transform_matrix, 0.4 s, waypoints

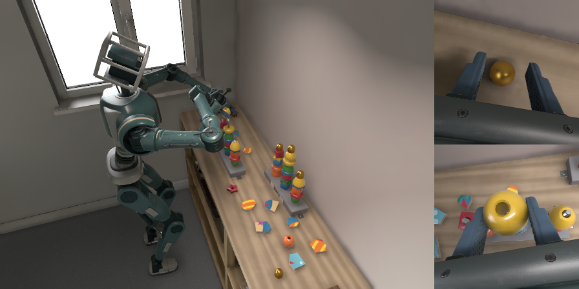R 482 -65 316, 69 8 -72, 11 -99 0, 46. L 684 336 47, 69 -1 -72, -1 -100 0, 48. Base. Camera 59 -1300 1166, 22 75 -63, 95 -31 -3
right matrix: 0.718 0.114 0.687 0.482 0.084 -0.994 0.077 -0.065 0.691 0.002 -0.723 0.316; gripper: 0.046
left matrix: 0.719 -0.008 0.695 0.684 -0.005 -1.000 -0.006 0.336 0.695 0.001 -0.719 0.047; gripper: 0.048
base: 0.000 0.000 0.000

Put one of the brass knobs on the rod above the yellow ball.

right matrix: 0.714 0.125 0.689 0.498 0.090 -0.992 0.087 -0.062 0.695 0.000 -0.719 0.301; gripper: 0.036
left matrix: 0.718 -0.007 0.696 0.686 -0.005 -1.000 -0.005 0.337 0.696 0.000 -0.718 0.020; gripper: 0.008
